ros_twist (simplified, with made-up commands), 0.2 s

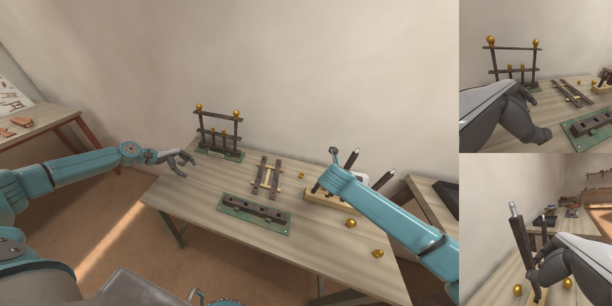R 648 -246 200, 73 4 -68, 5 -100 0, 2, tips 14 34 124, 16 57 125, 6 45 63. L 486 344 178, 0 -71 -71, -100 0 0, 36, tips 15 -11 124, 15 -82 125, 6 -43 75. Base. Head 21 42. Camera 138 30 657, 70 26 -67, 35 -94 0

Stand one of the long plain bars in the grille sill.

right_twist: {linear: {x: -0.058, y: 0.071, z: 0.044}, angular: {x: -0.04, y: -0.01, z: 0.46}}
right_gripper: {position: 0.000}
right_thumb: {thumb_x: 0.000, thumb_y: 0.000, thumb_z: 0.000}
right_index: {index_x: 0.000, index_y: 0.000, index_z: 0.000}
right_middle: {middle_x: 0.000, middle_y: 0.000, middle_z: 0.000}
left_twist: {linear: {x: 0.000, y: 0.000, z: 0.000}, angular: {x: 0.00, y: 0.00, z: 0.00}}
left_gripper: {position: 0.036}
left_thumb: {thumb_x: 0.000, thumb_y: 0.000, thumb_z: 0.000}
left_index: {index_x: 0.000, index_y: 0.000, index_z: 0.000}
left_middle: {middle_x: 0.000, middle_y: 0.000, middle_z: 0.000}
cmd_vel: {linear: {x: 0.000, y: 0.000}, angular: {z: 0.00}}
head: {pan: 0.00, tilt: 0.00}
